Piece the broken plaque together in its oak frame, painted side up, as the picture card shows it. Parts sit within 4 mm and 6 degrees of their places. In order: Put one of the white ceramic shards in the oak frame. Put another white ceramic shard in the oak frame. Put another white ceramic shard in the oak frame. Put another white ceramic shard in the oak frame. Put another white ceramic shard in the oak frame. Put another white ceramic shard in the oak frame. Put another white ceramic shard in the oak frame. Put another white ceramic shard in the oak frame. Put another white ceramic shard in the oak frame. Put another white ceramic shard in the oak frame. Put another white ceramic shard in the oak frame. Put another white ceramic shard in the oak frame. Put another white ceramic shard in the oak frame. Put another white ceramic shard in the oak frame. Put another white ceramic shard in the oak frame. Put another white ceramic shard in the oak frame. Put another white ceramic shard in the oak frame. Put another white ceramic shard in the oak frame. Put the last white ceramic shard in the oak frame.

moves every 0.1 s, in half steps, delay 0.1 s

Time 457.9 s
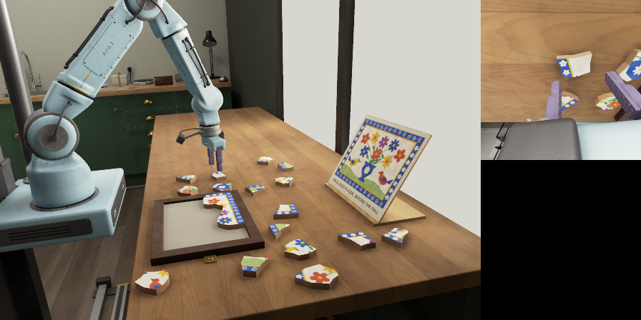C518 R470595523500600499543499410060e436472501

R500526500
R500514500500500500460
R499504498500500500460
R500502500500500500460
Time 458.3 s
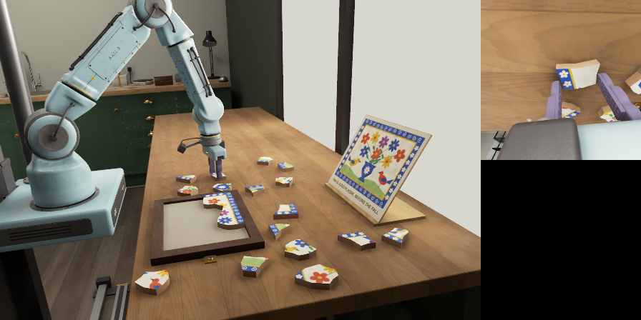C518 R470601523500600499543499410047e440476504

R500502500500500500490
R500502500500500500490
R500502500500500500490
hold
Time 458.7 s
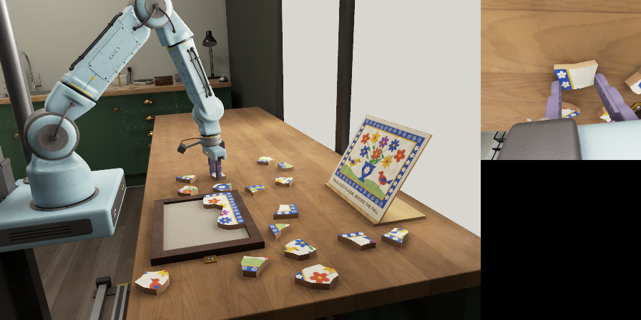C518 R470601523500600499543499410046e440476504

hold
R500484500
R499464493
R499446457500508500500
R501440415500516500500
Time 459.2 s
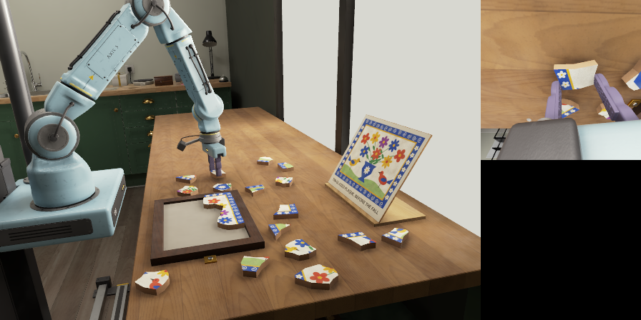C518 R470597522500600499543499410046e438473502

R501458386500522500500
R499482375501522502500
R499498372500522500500
R501500371500524500500
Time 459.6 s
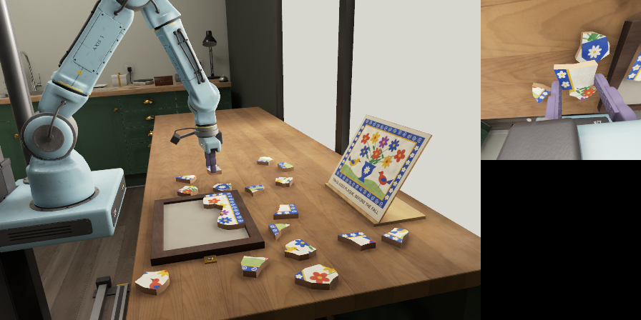C518 R470589501500600500530500405046e434465487

R500500389500522500500
R500500408500516500500
R499498439500510500500
R502496468500506500500
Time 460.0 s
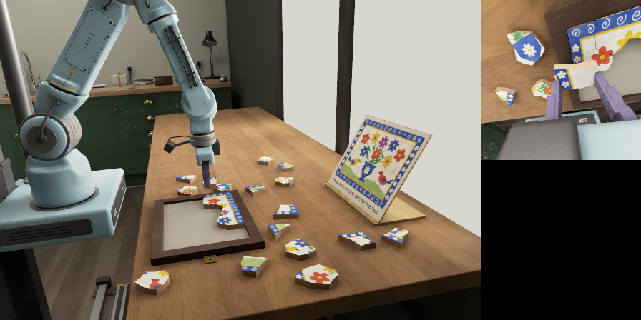C518 R470589476500600500515500401046e435463472

R501498486
R499500496497502500500
R500500500
R500500500500500500500
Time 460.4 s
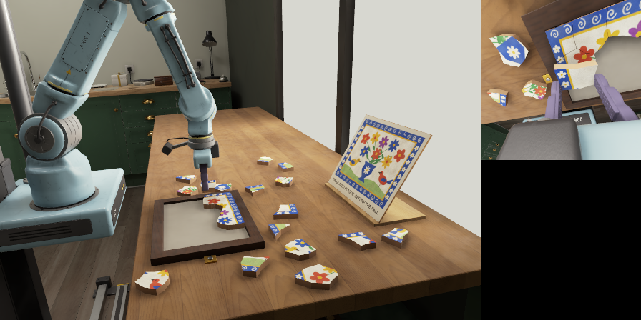C518 R470588471500600500512500401046e435463470

hold
R500500500
hold
R500498500
